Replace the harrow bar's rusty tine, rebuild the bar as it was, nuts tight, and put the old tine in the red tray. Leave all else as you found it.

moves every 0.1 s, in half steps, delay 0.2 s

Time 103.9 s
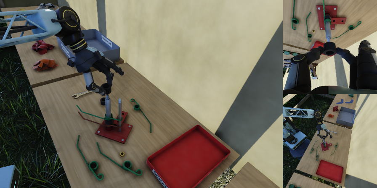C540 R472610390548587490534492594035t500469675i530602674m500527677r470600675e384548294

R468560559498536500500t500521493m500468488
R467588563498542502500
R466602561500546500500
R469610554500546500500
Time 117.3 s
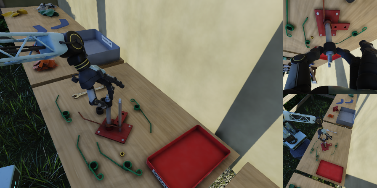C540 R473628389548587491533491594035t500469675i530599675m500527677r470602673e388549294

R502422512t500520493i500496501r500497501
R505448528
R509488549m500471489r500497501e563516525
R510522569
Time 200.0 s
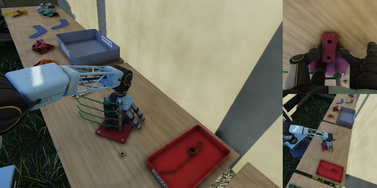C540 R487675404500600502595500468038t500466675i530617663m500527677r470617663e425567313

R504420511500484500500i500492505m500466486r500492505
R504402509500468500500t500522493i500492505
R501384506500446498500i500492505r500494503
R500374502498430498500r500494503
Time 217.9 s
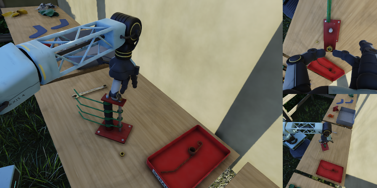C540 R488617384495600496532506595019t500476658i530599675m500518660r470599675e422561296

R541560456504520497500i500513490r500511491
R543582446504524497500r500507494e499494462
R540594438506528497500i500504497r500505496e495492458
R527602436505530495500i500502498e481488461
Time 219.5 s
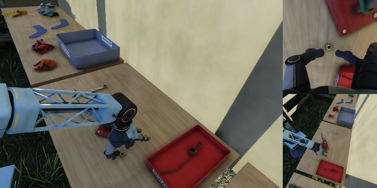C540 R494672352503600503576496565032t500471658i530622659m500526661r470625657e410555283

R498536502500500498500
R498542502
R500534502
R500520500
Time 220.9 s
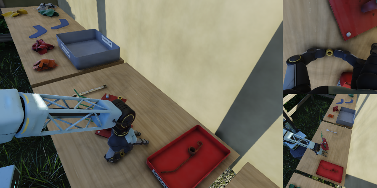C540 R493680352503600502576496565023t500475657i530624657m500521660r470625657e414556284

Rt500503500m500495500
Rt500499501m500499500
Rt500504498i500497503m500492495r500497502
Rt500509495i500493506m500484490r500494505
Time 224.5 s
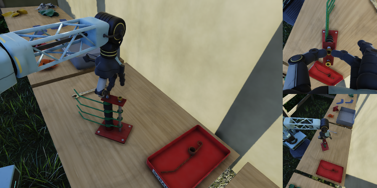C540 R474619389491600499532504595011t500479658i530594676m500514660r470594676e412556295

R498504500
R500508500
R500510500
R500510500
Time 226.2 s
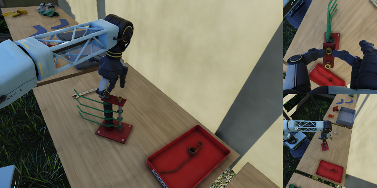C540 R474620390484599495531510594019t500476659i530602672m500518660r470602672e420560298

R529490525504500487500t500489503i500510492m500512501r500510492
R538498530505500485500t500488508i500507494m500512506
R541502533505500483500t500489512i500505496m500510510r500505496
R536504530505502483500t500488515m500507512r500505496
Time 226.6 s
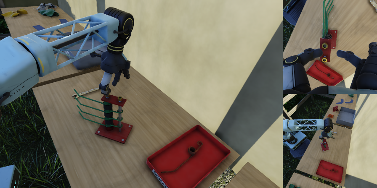C540 R479616393491600497532506595044t500465660i530621660m500532661r470619662e420561300

R524510520t500488511m500509512
R510516508t500491506m500510508
R504514501t500494503m500508505r500502498
Rt500499500
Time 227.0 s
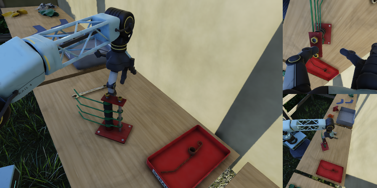C540 R485617399499600499533501594068t500452674i530625657m500543673r470623658e422562303

hold
hold
hold
R500502500
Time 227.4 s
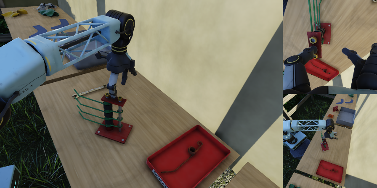C540 R485619399499600500533501594081t500447676i530625657m500551678r470623659e422562303

R500506500
R500510500500500498500
R500512498
R500512498
R500508500
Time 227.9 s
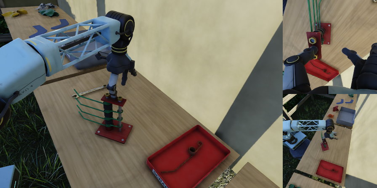C540 R485620399500600500533501594080t500448676i530625657m500551678r470623659e422562303

Rt500499500
hold
hold
R510500498t500498501
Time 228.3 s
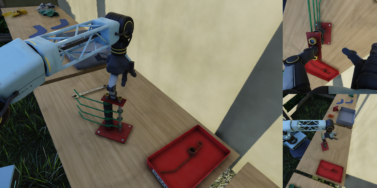C540 R485621399500600499533501594080t500448675i530625657m500551678r470623659e422562303

R518496497
R525494506
R529496515
R539500511t500501500e535524514
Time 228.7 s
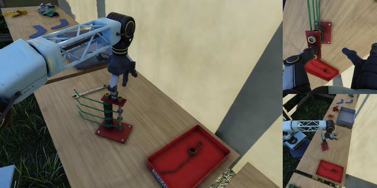C540 R487621398500600499533501594081t500447676i530625657m500551678r470623659e423563304

R544502496500498500500e532522506
R543500478
R531500468
R512500463t500493500
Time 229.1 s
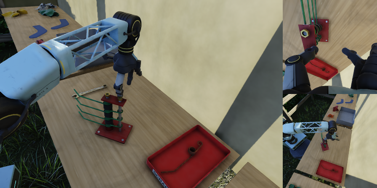C540 R493620401500600499534501594076t500452676i530625657m500551678r470623659e428567307

R492500465t500492500
R475498474t500492500
R465498484t500493500
R460498501
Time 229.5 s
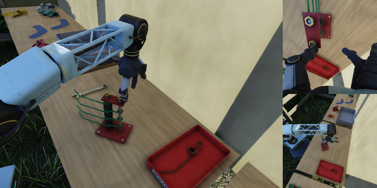C540 R497620395500600499533501594078t500450676i530625657m500551678r470623659e428566303

R460498515t500499500
R473500529t500502500
R488500535t500504500
R506502533t500505500
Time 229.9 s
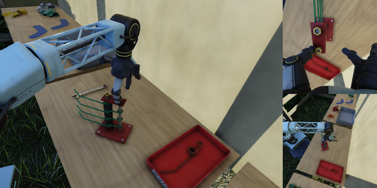C540 R490620393500600500532500595087t500441676i530625657m500551678r470623659e422562300

R519500529t500507500
R535500516t500509500
R545502500t500508500
R549502479t500506500
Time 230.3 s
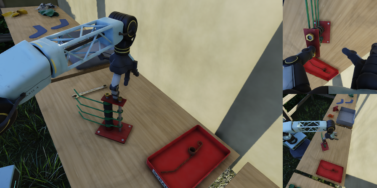C540 R488620399500600499533501594087t500441676i530625657m500551678r470623659e425565305

R537502467t500501500
R514498463t500498500
R494498465t500496500
R477500472t500494500
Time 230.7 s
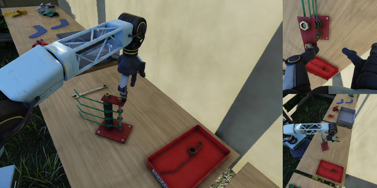C540 R497620398500600499534501594075t500453676i530625657m500551678r470623659e429567306

R466500482t500493500e475480474
R457498500t500492500
R456498516
R469500530
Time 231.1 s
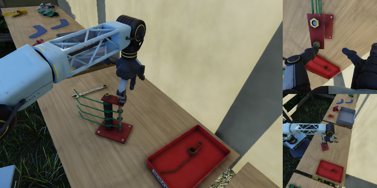C540 R495621392500600500532500595079t500449676i530625657m500551678r470623659e425564300

R484500535t500503500
R502500536t500505500
R518500531t500507501
R533500516t500508501
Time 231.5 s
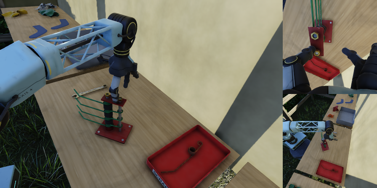C540 R488620396500600499533501595087t500441675i530625657m500551678r470623659e423563302

R545502500t500508501
R549502481t500506500
R539502469
R514500465t500498500
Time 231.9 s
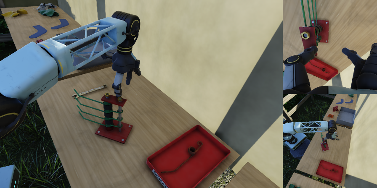C540 R490620402500600500534501594080t500448676i530625657m500551678r470623659e428567307

R496500466t500495500
R479500471t500494500
R468500481t500494500
R459500497t500493500
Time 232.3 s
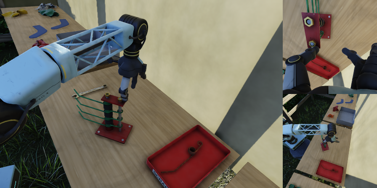C540 R497620394500600499533501594075t500453676i530625657m500551678r470623659e428566303

R456500514t500495500
R468500528
R482498536t500502500
R503500538t500504500
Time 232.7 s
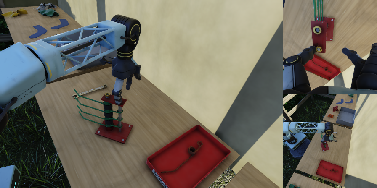C540 R490621393500600499532501595085t500443676i530625657m500551678r470623659e422562300

R518500533t500506500
R534502520t500507500e536524518
R543504504t500508500e534522510
R550504483
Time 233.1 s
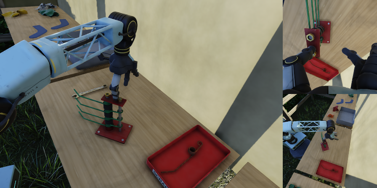C540 R489620400500600499533501594086t500442676i530625657m500551678r470623659e425564305

R541504468t500501500
R518498462
R500500464t500497501
R481500471t500495501
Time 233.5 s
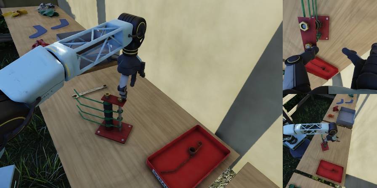C540 R496621399500600499534501594076t500452675i530625657m500551678r470623659e430567306

R468500481t500494501
R459500495t500494500
R455500510t500495500
R472500513
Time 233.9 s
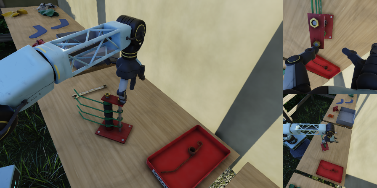C540 R495621392500600499532501595078t500450676i530625657m500551678r470623659e426564300

Rt500501500
Rt500503500
hold
R499500504t500504500
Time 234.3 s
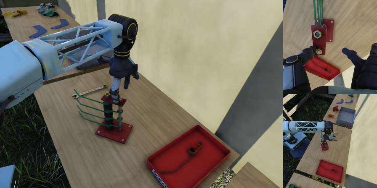C540 R489620393500600499532501595084t500443676i530625657m500551678r470623659e422561300

R495500517t500505500
R491500530t500506500
R503502538
R518502533t500507500
R534502520
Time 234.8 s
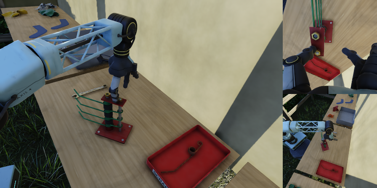C540 R488620396500600499533501594084t500444676i530625657m500551678r470623659e423562302

R541502505
R543500488
R534500476t500499500
R518500466t500498500
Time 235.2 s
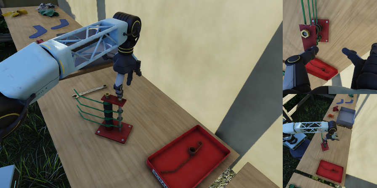C540 R493621401500600499533501594076t500451676i530625657m500551678r470623659e428567307

R501500463t500497500
R482500467t500496500e478480465
R467500477t500494500
R460500493
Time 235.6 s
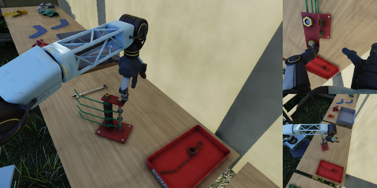C540 R497621395500600499533501594075t500452676i530625657m500551678r470623659e428566304

R455500512t500496500
R466500526t500499500
R480500536
R499500539t500503500
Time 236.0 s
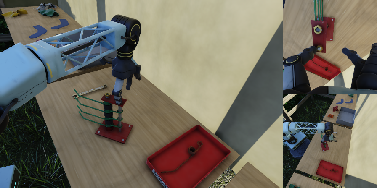C540 R491621392500600499532501595083t500445676i530625657m500551678r470623659e423562299

R515502538t500505500
R531502525t500506500
R543504511t500507500
R543502504
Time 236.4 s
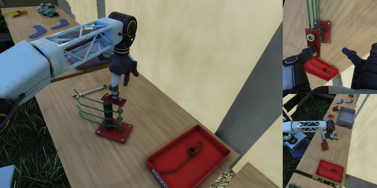C540 R488620400500600499533501594085t500442675i530625657m500551678r470623659e425564304

R531502505
R494498513t500500501
R464498517t500499501
R449498519t500498500
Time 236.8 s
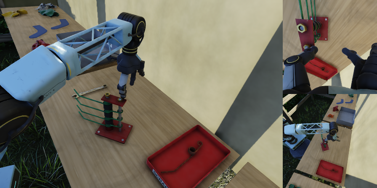C540 R496621402500600499533501594079t500449675i530625657m500551678r470623659e430569308

R447498520
R448498517
R452498515
R468500502
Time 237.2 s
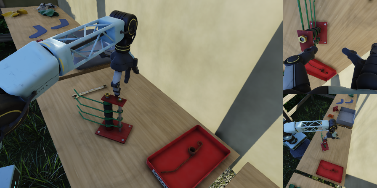C540 R487620406500600499533501595080t500448676i530625657m500551678r470623659e426566309

R488498488
R508498476e500496480
R519498472
R518500464
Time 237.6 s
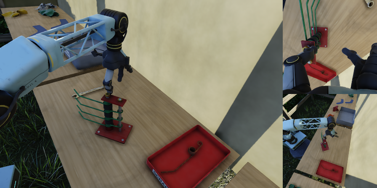C540 R480620406500600499533500595080t500448676i530625657m500551678r470623659e422563307

R503500461t500495501
R484500466t500493501
R469500477t500492501
R462500493
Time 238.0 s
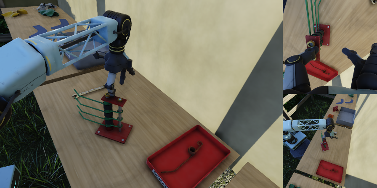C540 R483620400500600499532500595076t500452675i530625657m500551678r470623659e421562303

R459498507t500497500
R466498524
R477500533t500502500
R497500537t500505500
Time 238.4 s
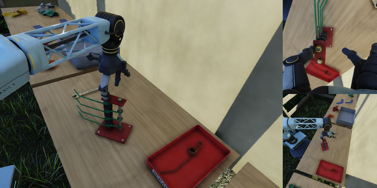C540 R477620397500600499532500595085t500442676i530625657m500551678r470623659e416558300

R514500534t500507500
R531500523t500508500
R542502507t500508499
R547500490t500506499
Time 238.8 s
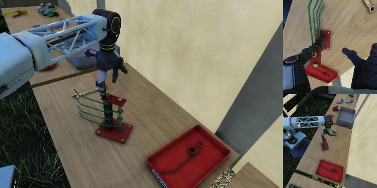C540 R474620404500600499533501594086t500442676i530625657m500551678r470623659e418560304

R546502473
R522500466t500498500
R505500462t500496501
R486500468t500494501
